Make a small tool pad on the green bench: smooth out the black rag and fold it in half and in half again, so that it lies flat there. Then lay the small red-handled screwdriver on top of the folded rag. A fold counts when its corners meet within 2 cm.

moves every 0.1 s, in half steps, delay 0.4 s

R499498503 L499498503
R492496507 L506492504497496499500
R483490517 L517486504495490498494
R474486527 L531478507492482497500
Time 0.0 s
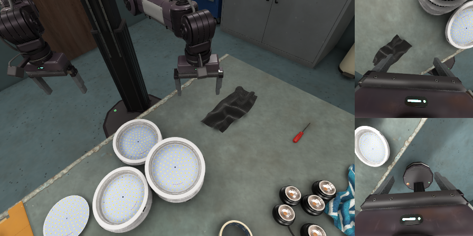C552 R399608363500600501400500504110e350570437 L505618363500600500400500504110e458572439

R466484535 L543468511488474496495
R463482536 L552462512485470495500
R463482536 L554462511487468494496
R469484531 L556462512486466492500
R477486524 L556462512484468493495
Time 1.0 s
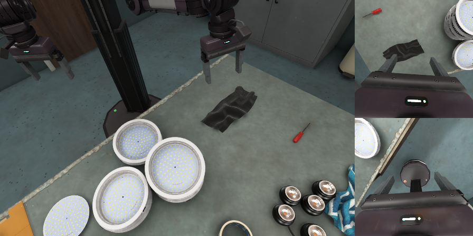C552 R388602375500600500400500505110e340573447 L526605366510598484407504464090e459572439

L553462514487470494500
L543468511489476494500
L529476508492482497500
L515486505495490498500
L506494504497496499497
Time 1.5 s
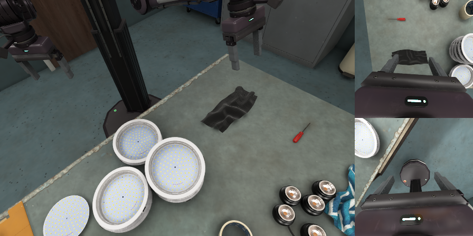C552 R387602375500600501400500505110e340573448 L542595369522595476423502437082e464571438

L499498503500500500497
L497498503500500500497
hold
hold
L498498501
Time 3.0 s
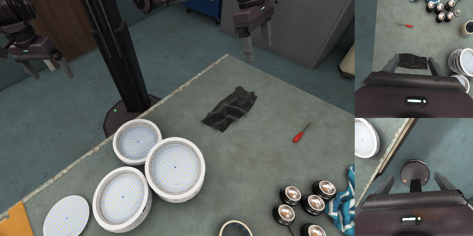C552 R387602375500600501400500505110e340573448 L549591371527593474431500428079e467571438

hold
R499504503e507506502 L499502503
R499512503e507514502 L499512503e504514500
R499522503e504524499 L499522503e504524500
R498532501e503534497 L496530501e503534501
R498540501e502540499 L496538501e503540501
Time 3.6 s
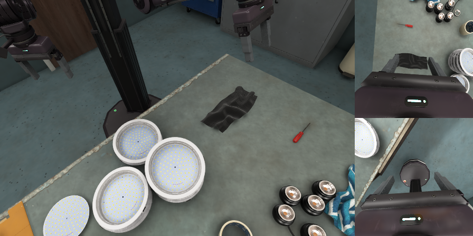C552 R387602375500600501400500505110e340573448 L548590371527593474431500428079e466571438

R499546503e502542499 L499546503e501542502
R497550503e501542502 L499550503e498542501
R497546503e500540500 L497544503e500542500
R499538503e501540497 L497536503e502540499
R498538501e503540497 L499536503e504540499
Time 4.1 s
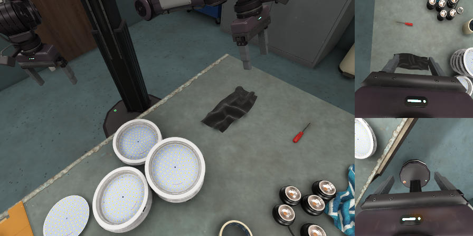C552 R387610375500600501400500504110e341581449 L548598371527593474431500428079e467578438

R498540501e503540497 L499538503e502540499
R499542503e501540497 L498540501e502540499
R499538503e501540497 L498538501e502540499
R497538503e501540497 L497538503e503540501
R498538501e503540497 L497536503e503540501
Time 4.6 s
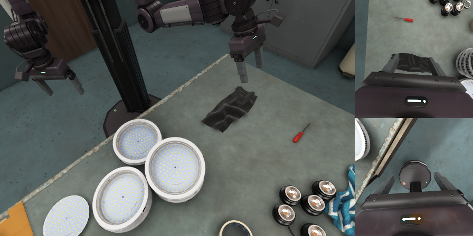C552 R387622376500600501400500504110e340592449 L548611371527593474431500428079e466590438

R498540501e503540497 L498538501e502540499
R499538503e501540497 L499536503e504540499
R499538503e501540497 L499538503e502540499
R498540501e502540499 L499538503e502540499
R498540501e502540499 L499538503e502540499
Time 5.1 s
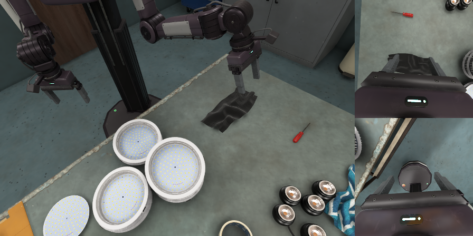C552 R387634376500600501400500504110e340604449 L548622371527593474431500428079e466601438

R499538503e501540497 L498538501e502540499
R499536503e501540497 L498536501e503540501
R497536503e501540497 L498536501e503540501
R498540501e502540499 L499538503e503540501
R498540501e501540497 L499538503e502540499
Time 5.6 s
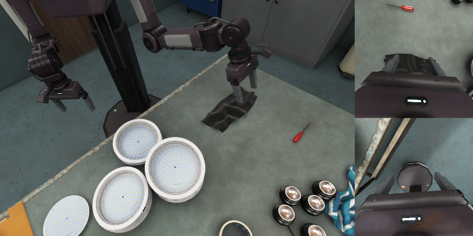C552 R387645375500600501400500504110e341615449 L548634371527593474431500428079e466612438

R499538503e501540497 L498536501e502540499
R499534503e501540497 L496532501e503540501
R499528503e502540495 L497526503e506538500
R498518501e502528495 L499516503e506528498
L501506502e502512499
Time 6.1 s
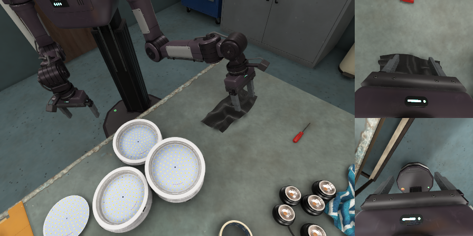C552 R387656375500600501400500505110e340626449 L548645371527593474431500428079e466623438

hold
hold
hold
L494510502
L491524504
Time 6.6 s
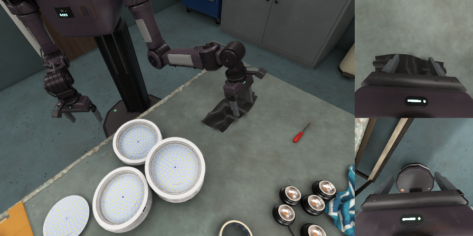C552 R387662375500600501400500505110e341634448 L548651371527593474431500428079e467632438

L489534504
L489538504
L493532503
L496524501
L499512503
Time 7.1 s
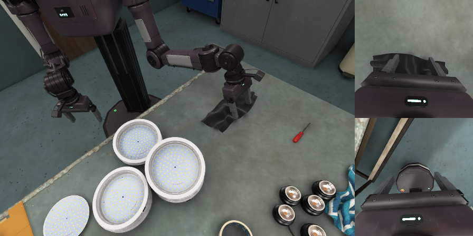C552 R387663375500600501400500504110e341634448 L548654371527593474431500428079e466632439

hold
hold
hold
L498498501
L498502501
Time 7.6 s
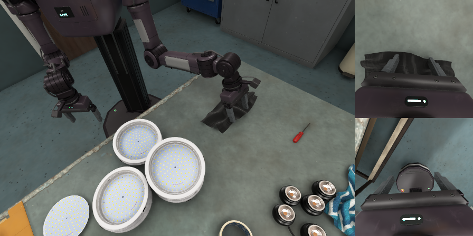C552 R387663375500600501400500505110e341634448 L546662372527593474431500428079e463633440

L498504501
L499506503
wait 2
L501506497500500500508
L509506490
L518506485500500500516
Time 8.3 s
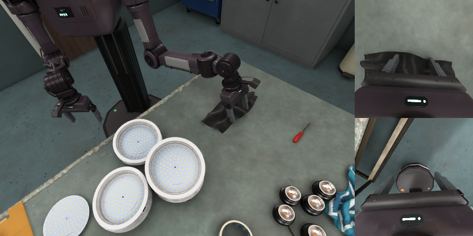C552 R387663376500600501400500504110e341634448 L546662371527593474431500428079e462633440

L521504481
L521504481500500500525
L519504482
L517504483500500500507
L515504483
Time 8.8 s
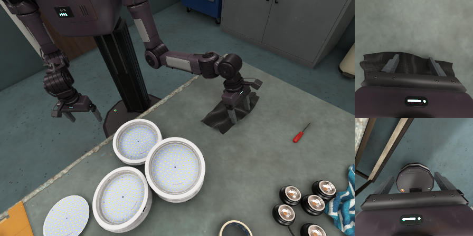C552 R387663376500600501400500504110e341634448 L548662370527593474431500428079e465632438

L513504489
hold
L500504500
hold
hold
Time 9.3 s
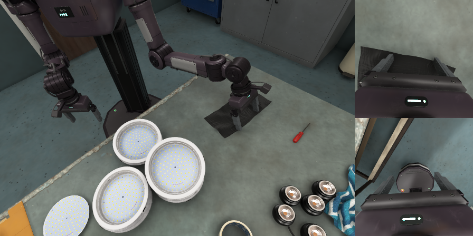C552 R387663376500600501400500504110e341634448 L554662364527593474431500428110e470630434

L498486501500500500490
L494468500500500500490
L472456494499504498467
L444458489499508498460
L421472484499512498460
L408488478500514496460
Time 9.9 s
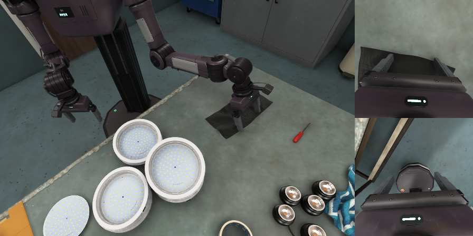C552 R387663376500600501400500505110e341634448 L554661364527593474431500428110e471629433

L403498478500514496500
L408502480499512498460
L432518486499510498460
L458534493499506498462
L480538497
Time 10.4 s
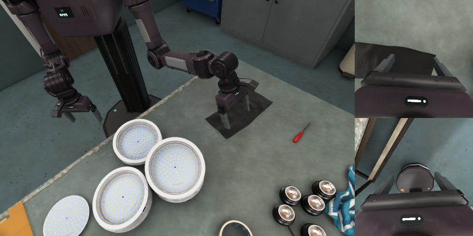C552 R387663376500600501400500505110e341634449 L538653359527592472425502434096e466632438

L493532498
L498516501500502500500
hold
L499498503
hold
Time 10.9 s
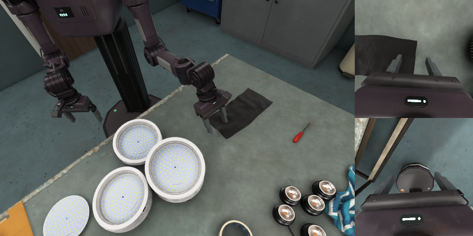C552 R387663376500600501400500504110e341634448 L523659356527591470421503439057e461634446

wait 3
L498502501
L498504501
L499506503
L499506503500500500492
L500506504
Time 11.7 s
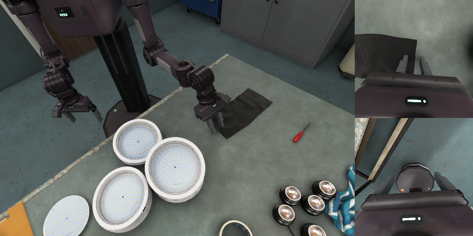C552 R387663376500600501400500505110e341634448 L523662356527591470420503440032e460634446

L502506506500500500484
L505506507
L507506508502500499477
L505506507
L505508509502500499495
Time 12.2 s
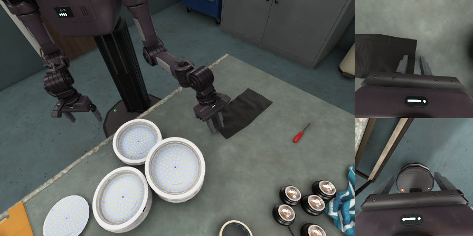C552 R387663376500600501400500505110e341634448 L523662356527591469420503440032e460634446

L505508509504500499495
L505508509
hold
L502506506502498499500
hold
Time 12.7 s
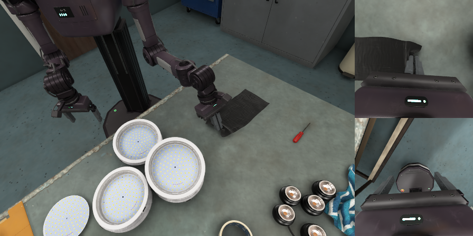C552 R387663376500600501400500505110e341634448 L524662357528591469420504440002e460634446

hold
hold
L505498507499500503500
L511482513497500508500
L517464515494500511500
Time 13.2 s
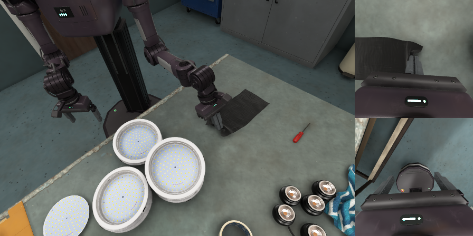C552 R387663376500600501400500504110e341634448 L525662357529591470420506440002e461634447

L517454517490500513500
L524450523488500513500
L536448531488500513500
L544448535490500513500
L538456532494498511500
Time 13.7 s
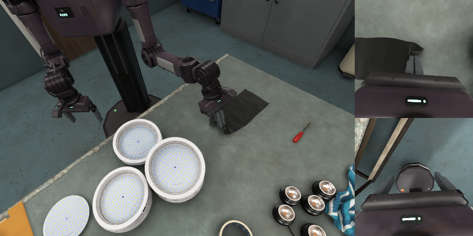C552 R387663375500600501400500504110e341634448 L527658359524592468420500440002e458634443

L522474519496498506500
L520476518496500506500e519490482
L496496501500500500500
L489508494
hold
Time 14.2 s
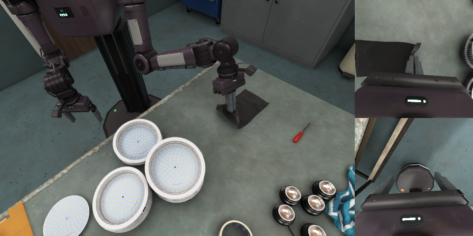C552 R387663375500600501400500505110e341634448 L537645366513590459421484440002e454630426

hold
L499498503
hold
hold
hold
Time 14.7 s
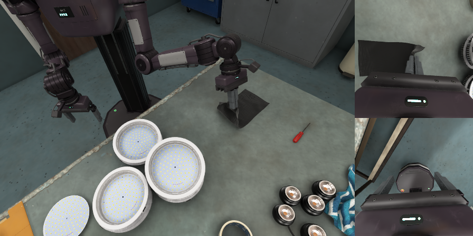C552 R387663376500600501400500505110e341634449 L538644367512590458422483440002e455629426

hold
hold
hold
hold
hold
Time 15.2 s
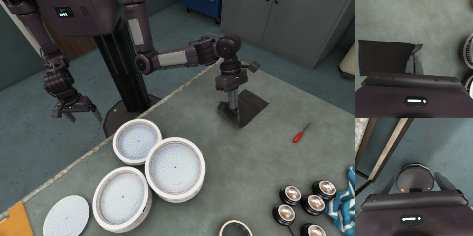C552 R387663376500600501400500504110e341634448 L538644367512590458422483440002e455629426

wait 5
L507486508497500503500
L517474517496500506500e519492484
L527462524494500507500e533488481
L532456526493500509500e543486479
L526462522493500509500e538486483
L517472517496500506500e529490491
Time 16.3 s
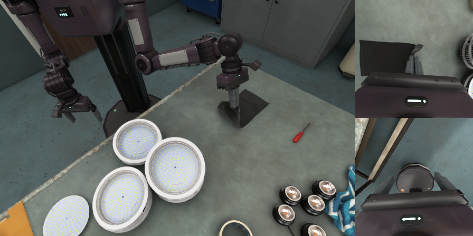C552 R387663375500600501400500504110e341634449 L539643368511590457422481440002e456629425

Le516494496
L500494504
hold
hold
hold
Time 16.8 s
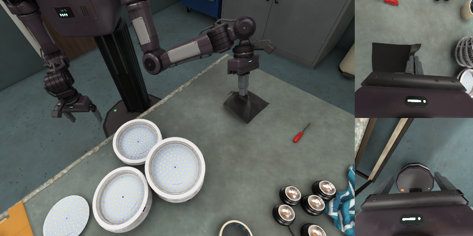C552 R387663376500600501400500504110e341634448 L546634373505588452424473442002e465626420

L498498501
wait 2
L511506513494498507500
L527516524490496513500
L539526534487494516500
L546534542485494521500
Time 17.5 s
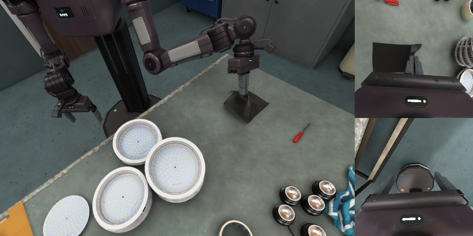C552 R387663376500600501400500504110e341634448 L546634373505588453423473442002e465625420

L547540544485494521500
L544542541486494518500
L534542532489496515500
L525540525491498510500
L521540522492500507500
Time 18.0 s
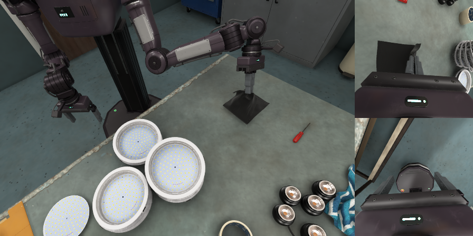C552 R387663375500600501400500504110e341634448 L554640380496583444430458442002e471621415

L521536520494500507500
L517532517496500506500
L512526515496500506530
L506512510
hold
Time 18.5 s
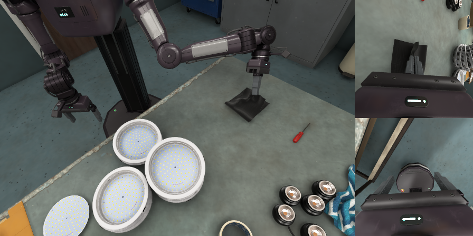C552 R387663375500600501400500505110e341634449 L563652388486575435438442446002e481615414

L499496503
hold
hold
hold
L499496503
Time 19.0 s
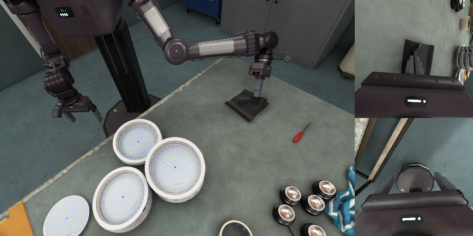C552 R387663376500600501400500504110e341634449 L567658391483572433441438448009e487614416

L498494501
L498492501
L499490503
L502476506
L505464507502500499500
L496462500507500491500
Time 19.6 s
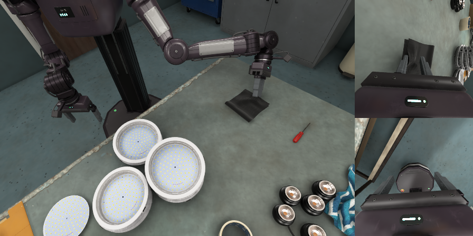C552 R387663376500600501400500504110e341634449 L567658391483572433441438448032e487614416

L481470490514500482500
L470482479518502476500
L466494474520502473503
L466500474520502473500
L466502474520504475500
